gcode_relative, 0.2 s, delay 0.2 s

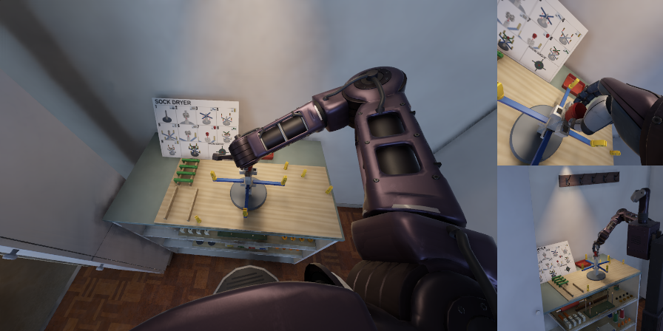R 473 -84 239, 1 2 -100, 92 -39 0, 24, tips 11 21 104, 20 56 105, 5 59 105, -8 36 47, -18 35 43. Base. Camera 124 -19 708, 59 -11 -80, -20 -98 0

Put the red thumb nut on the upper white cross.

G91 G1 X0.6 Y-1.6 Z-0.7 A0.0 B0.3 C-19.1 S9.6
M100 (thumb) 0.2 -2.0 0.5
M100 (middle) -0.3 1.1 0.3
